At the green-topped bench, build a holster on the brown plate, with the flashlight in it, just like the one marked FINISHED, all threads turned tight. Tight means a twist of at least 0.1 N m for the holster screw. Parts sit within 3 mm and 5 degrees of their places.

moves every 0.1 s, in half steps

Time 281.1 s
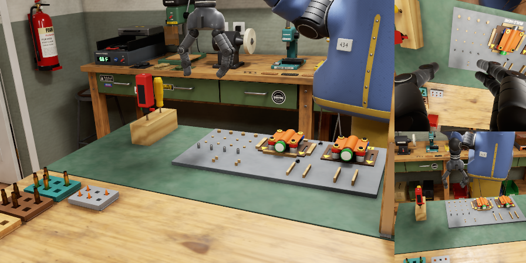C520 R502561563496600493593501464084t500440677i515546675m485547677e497458677

R592524448501496498500t500510500i500487485m500487483
R592526448503496499500t500510499i500489489m500489487
R590530449503494497500t500511492i500490494m500490493e506506422
R588534446t500512487i500491498m500490498e508508423
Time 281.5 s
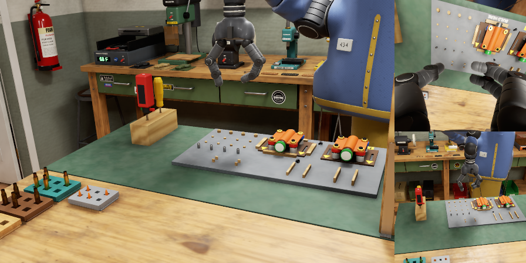C520 R524568550497600495595501467052t500455672i515529661m485530660e499458660

R587538450501496498500t500512484m500489500e507514420
R587544452503494499500t500512489i500495500m500495500e507518418
R584550453503494499500t500509494i500495500m500495500e508524416
R580556454501494498500t500507498i500496500e510528417
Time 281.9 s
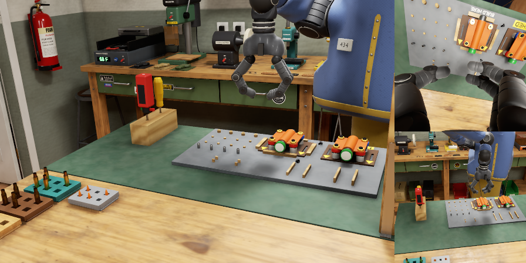C520 R542579539498600497596501471031t500469658i515522660m485522660e502460640

R575562455501496498500t500505500i500497500e510534417
R570568459501496498500t500505500e510540417
R564578464503494499500t500506500e509546419
R554582469t500505500e505552426
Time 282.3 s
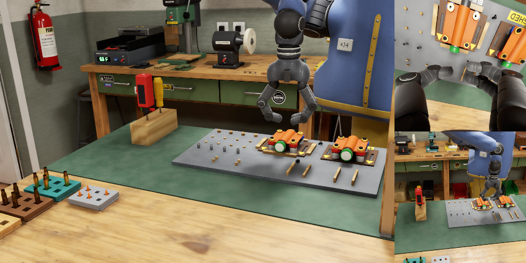C520 R556596531499600500597501475022t500476659i515521660m485520660e505468620

R541580475501496498500t500501499i500498499m500499499e501556437
R531570483501496498500t500502499i500497499m500497499e498548453
R520556490t500501500i500499500m500499500
R512534495500498500500t500502500i500499500m500498500
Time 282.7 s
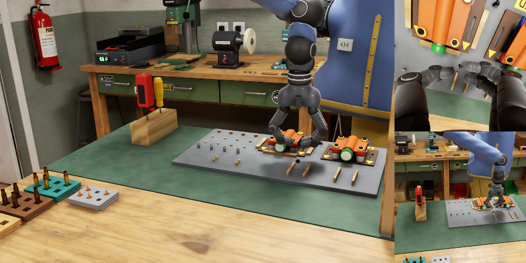C520 R562611527500600501597500476019t500478658i515519660m485519660e506478609

R507512498t500501501i500502501m500502501
hold
R502498501
R502498501
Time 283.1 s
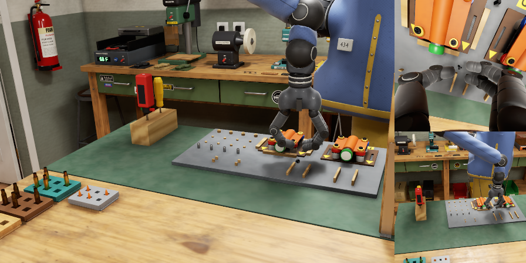C520 R562611527500600501597500477019t500478659i515520660m485520660e506479608

hold
R503498499500496500500t500496500i500504500m500504500
R503494499500470500500t500494500i500506500m500506500
R503488499500442500500t500494500e512480502
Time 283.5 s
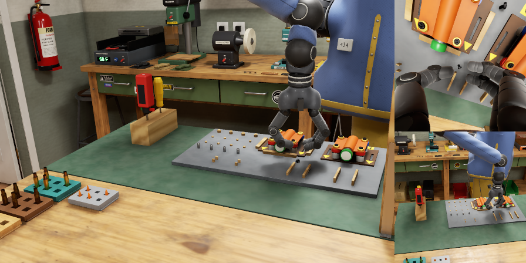C520 R562611527500600500600500493028t500474659i515524660m485524660e506478608

R501488498499428502500e516474501
R501490498499428502500e515476500
R501490498500428500500e512478502
R499490497500428500500e512480502
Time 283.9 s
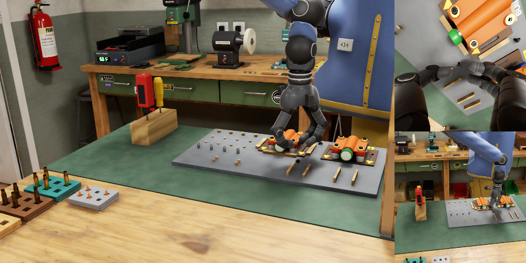C520 R562609526500600500588500547032t500472659i515526660m485526660e510472608

R499492496500428500500e513480500
R499494496500428500500e515482499
R499494496500428500500
R499496496500428500500
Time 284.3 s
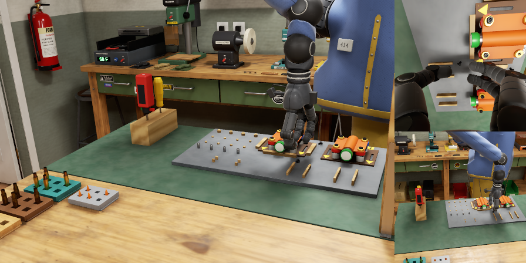C520 R561608526500600500550500587032t500472659i515526660m485526660e514467608

R500498494500428500500e518480495
R499498496499428502500
R501498496499428502500
R501502498500428500500
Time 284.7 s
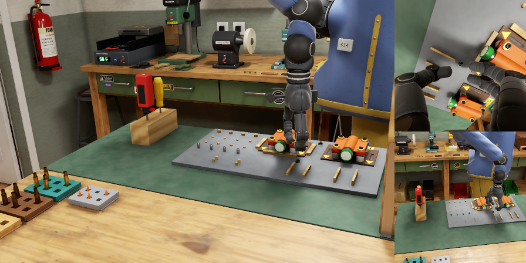C520 R560609525500600500497500600032t500472659i515526660m485526660e518462607

R501502498500428500500e517484493
R501502498500428500500
R501502498500428500500
R501504498500428500500e521486494
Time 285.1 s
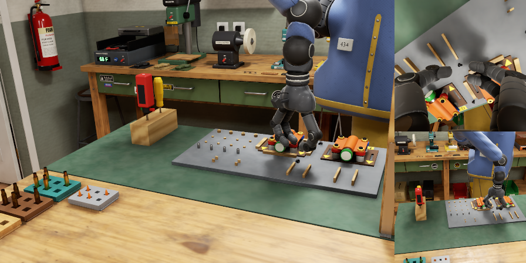C520 R560610524500600500444500583032t500472659i515526660m485526660e522458606

R502504501500428500500
R504506501500428500500
R502506501500428500500
R502506501499432502500e523486488
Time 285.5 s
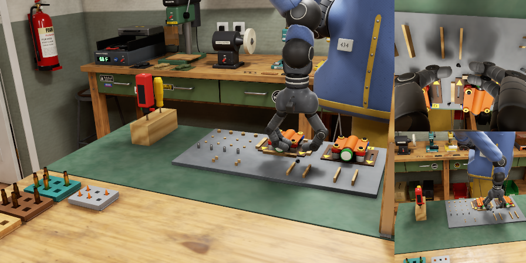C520 R560611524500600500409500541032t500472659i515526660m485526660e527455604

R502504501499458502500
hold
hold
hold
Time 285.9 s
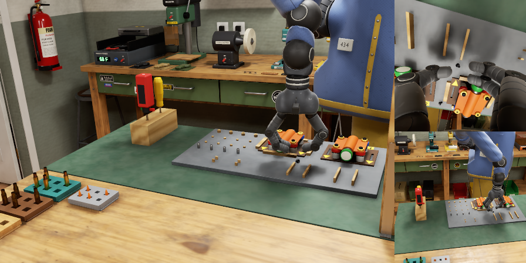C520 R560612524499600500405499530032t500472659i515526660m485526660e530453604

hold
R504512501
R504524501501500498500
R504530501e472540489
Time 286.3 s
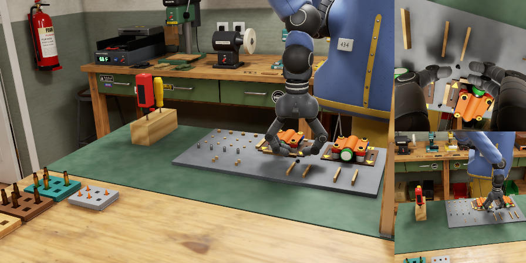C520 R560616525500600501405500530032t500472659i515526660m485526660e528455602

R502530501e461550492
R502524501e469540492
R503514499
R500506500
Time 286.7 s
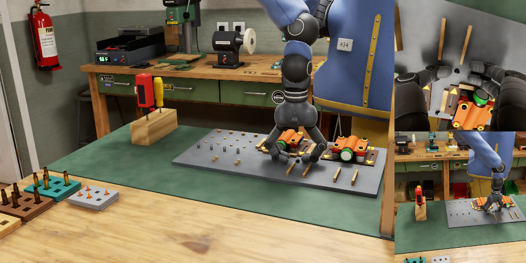C520 R559621525501600500405500530032t500472659i515526660m485526660e523463601

R497500503
R492498504
R489498503
R486498504
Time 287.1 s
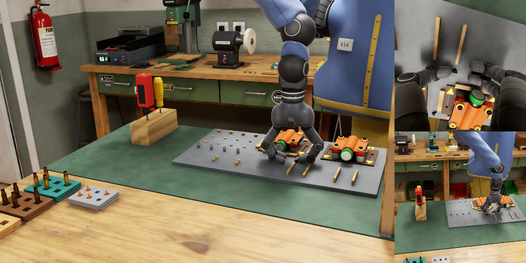C520 R557621526501600500405500530032t500472659i515526660m485526660e522463602

R486498506
R486498506e484510510
R486498506e477518512
R486498506e473524512
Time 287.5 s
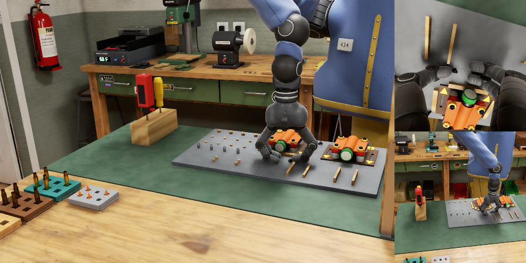C520 R553621527501600500405500530032t500472659i515526660m485526660e518464605

R484498505e473522512
R484498505e480516510
R486498506
R486498506
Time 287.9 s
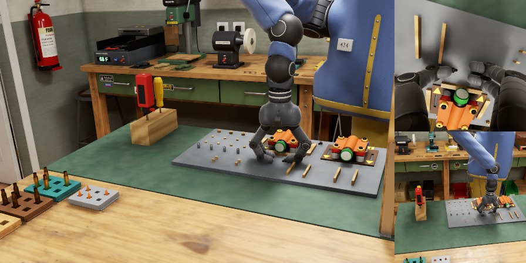C520 R549621528501600500405501530032t500472659i515526660m485526660e514467608

R486498506
R486498506
R486498504
R486498504e485512508
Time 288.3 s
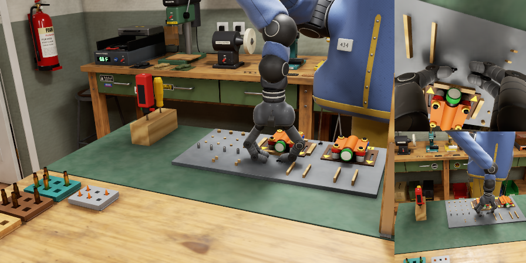C520 R545621529501600500405500530032t500472659i515526660m485526660e512467610

R488498505e478520510
R490498505e477524512
R492498504e480522510
R500494500e489514503
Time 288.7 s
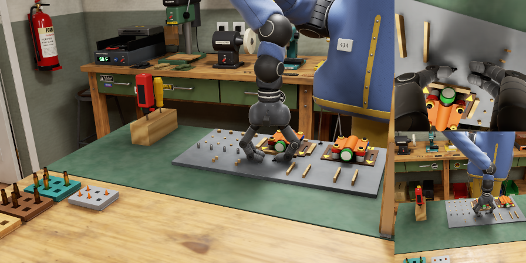C520 R543621530501600500405501530032t500472659i515526660m485526660e508470613

R507486498
R509472497500494500500
R508458496500486500500
R509460490500472500500
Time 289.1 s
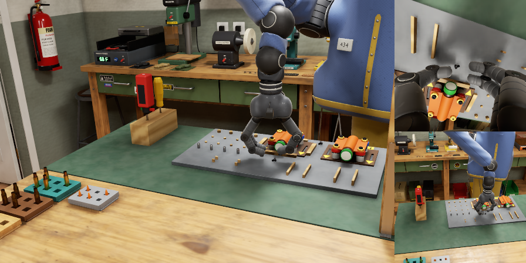C520 R544614529501600500403501522032t500472659i515526660m485526660e509467614

R514472483500464500500
R512486487502476501500
hold
hold
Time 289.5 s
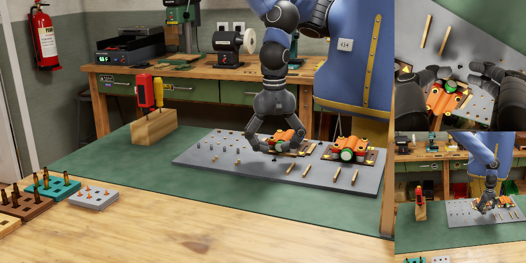C520 R546612527501600501400500508032t500472659i515526660m485526660e513464613

R500498500
hold
hold
R505510506497496501500t500503500i500499500m500499500
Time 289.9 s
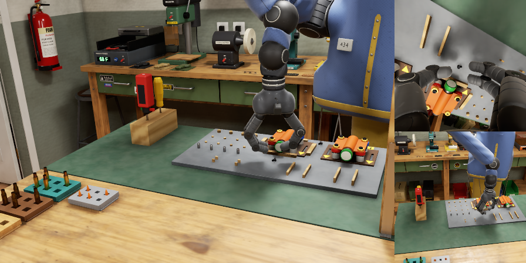C520 R545612527500600501400500508032t500472659i515526660m485526660e512464613

R503522509497490501500t500506499i500497499m500497499
R501530509t500505500i500497500m500497500
R503530503500496500500t500503499i500498499m500498499
R504524501t500506497i500495498m500495498
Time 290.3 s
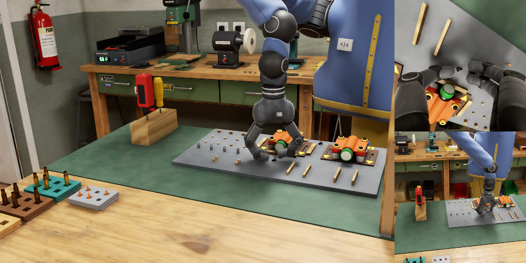C520 R545619529500600500400500503023t500477658i515523660m485523660e511468612

R502516501t500499500i500499500m500499500
R498506499t500502499i500496499m500496499
R494500500t500498501i500500501m500500501
R491498501t500503499i500497499m500497499e499498502
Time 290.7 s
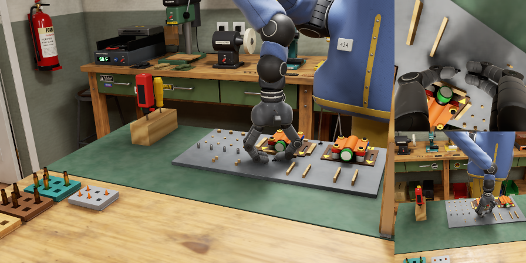C520 R544621529500600500400500503019t500479657i515520659m485520659e510469611

R489498501t500499501i500501501m500501501e499498502
R487498500e497504503
R485498500m500501501e494506505
R485496500t500499501e494506505
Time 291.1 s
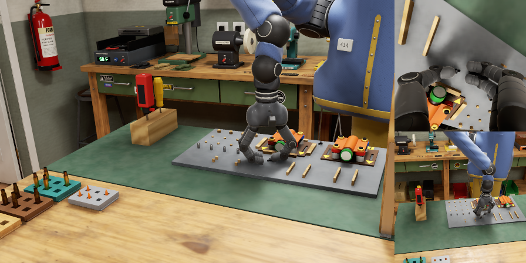C520 R540621529500600500400500503020t500478658i515521660m485521660e510469612

R487496500
R490498499
R494498500
R502494501
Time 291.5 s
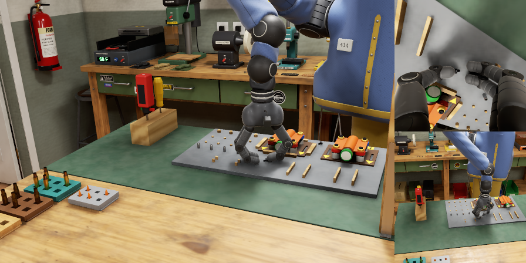C520 R538621529500600500400500503021t500478658i515521660m485521660e509469613

R510488501
R511490499
hold
hold
hold
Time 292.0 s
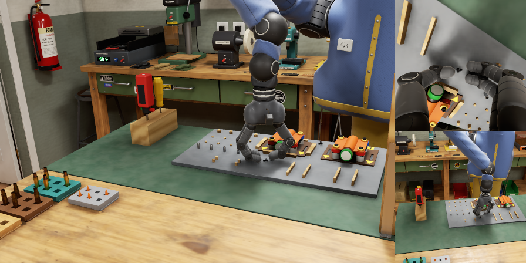C520 R539620529500600500400500503021t500478658i515521660m485521660e509468613

hold
R503474499
R503454497499506502500i500499500m500499500
R503462497499540502500
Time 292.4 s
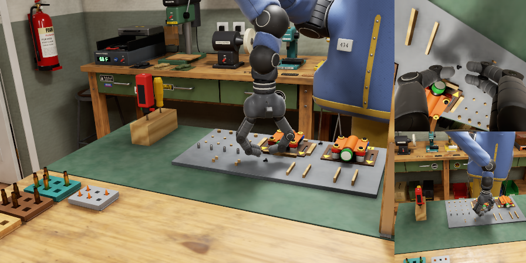C520 R539614528500600499400500509020t500478659i515521660m485521660e510465615

R503482499500574500500
R501492496501588498500t500501500e477526505
R501494498500590500500e480526504
R503494499500590500500
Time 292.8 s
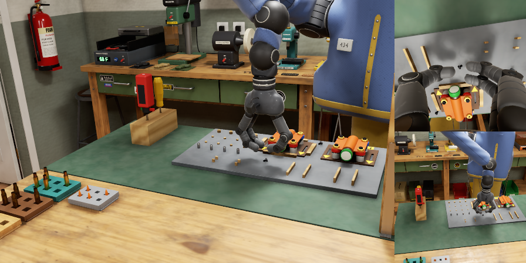C520 R539612528500600499427500569019t500478658i515520660m485520660e506469617

R504494499500592500500e477530505
R503492499500592500500
R504494501500590500500e482526503
R503496503500590500500
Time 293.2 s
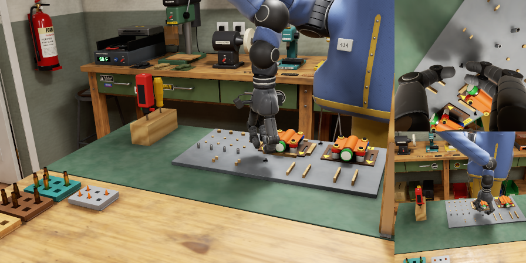C520 R539611528500600499489501599019t500479658i515520660m485520660e502475619

R504494501500590500500
R504496501500590500500e485526501
R504496501500590500500
R506496502500590500500
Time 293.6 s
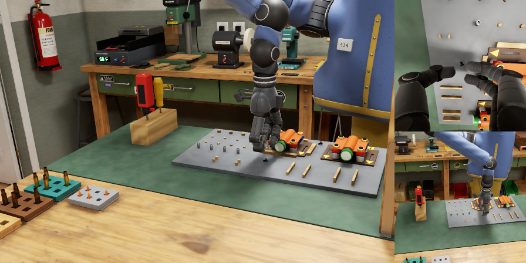C520 R539610528499600499555501584019t500479658i515520660m485520660e498480620

R506496502500592500500e485528501
R506496502500592500500
R505498504500590500500
R507498504500590500500e487528500
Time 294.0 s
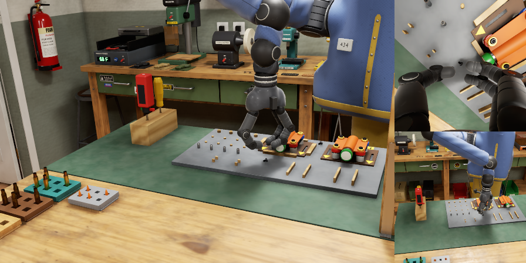C520 R540610529499600500596501528019t500479658i515520660m485520660e495486620

R508498502500592500500e490524499
R510500501501592498500e490526499
R510500503501590498500e489528501
R508500502500590500500e489526501
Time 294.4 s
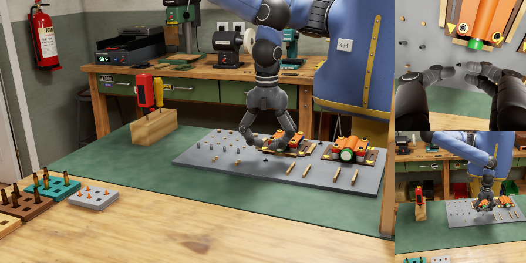C520 R541610530500600500595500468019t500479658i515520660m485520660e493491621

R508502502500590500500e490528499
R508504501500590500500e488532498
R506504500500584500500e490530497
R504502499500552500500
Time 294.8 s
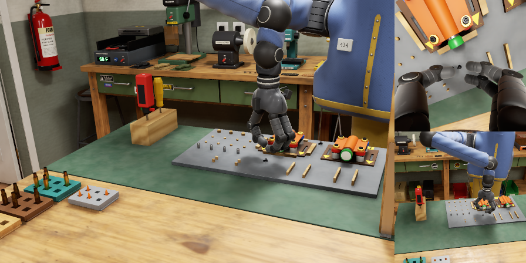C520 R542612530500600500550500413019t500479658i515520660m485520660e491497620

R504500499500518500500
hold
hold
R502510501500504500500e505490497
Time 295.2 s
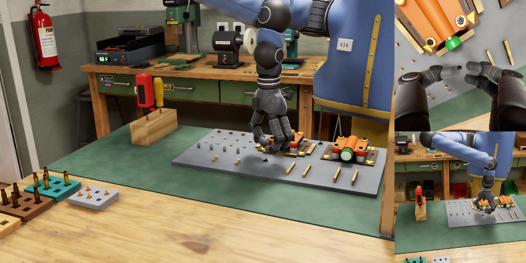C520 R542612530500600500546500411019t500479658i515520660m485520660e491498620

R503524499500510500500e511482493
R503528499500508500500e504496493
R504528501500504500500
R502524501
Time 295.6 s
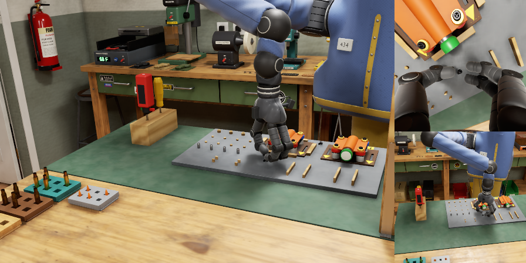C520 R542619530500600501542500409019t500479658i515520660m485520660e492496618

R502518501
hold
hold
hold
R504500499
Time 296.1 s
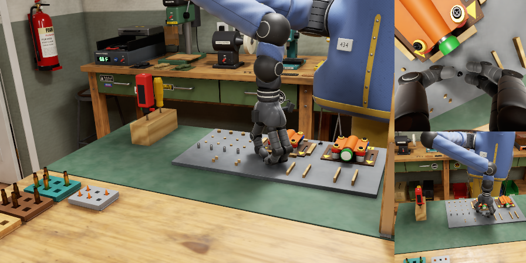C520 R542620530500600500542500409019t500479658i515520660m485520660e491498618

hold
R503500499
hold
hold
Rt500504500i500496500m500496500
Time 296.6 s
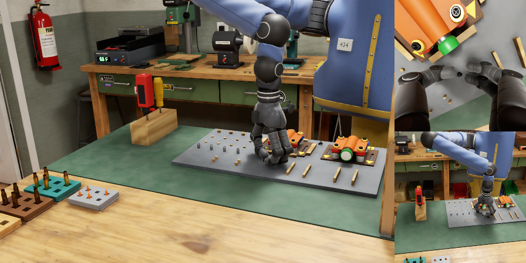C520 R542621530500600500542500409019t500479658i515520660m485520660e491498618

hold
Rt500504500i500496500m500495500
Rt500504500i500495500m500495500
Rm500495500
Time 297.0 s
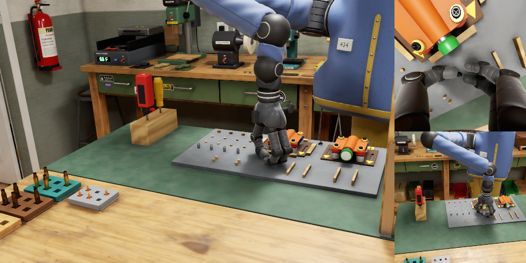C520 R542621530500600500542500409009t500483659i515515660m485515660e491498618

Rt500503500i500495500m500495500
Rt500504500i500495500m500495500
Rt500504500i500495500m500495500
Rt500499500i500495500m500501500
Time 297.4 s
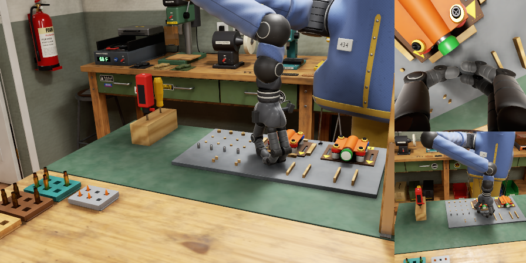C520 R542621530500600500542500409001t500487659i515510660m485510660e491498618

Rt500500499i500500499m500499499
Rt500501498
R503494499t500503499i500501500m500497499
R502488501
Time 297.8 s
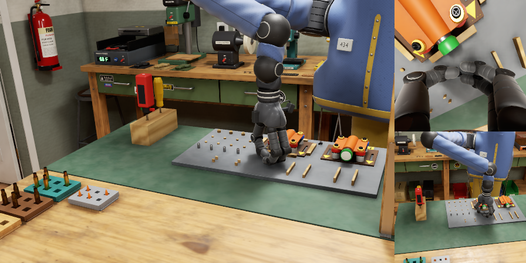C520 R542621530500600500542500409000t500487658i515509659m485510660e491498618

R504482501
R504478499m500497499
R503476499
R502476501
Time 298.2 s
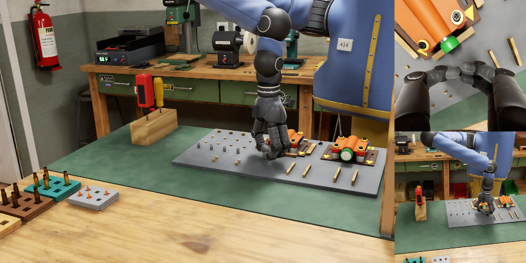C520 R542617530500600500542500409000t500487659i515509660m485510660e492496619

R502484501
hold
hold
hold
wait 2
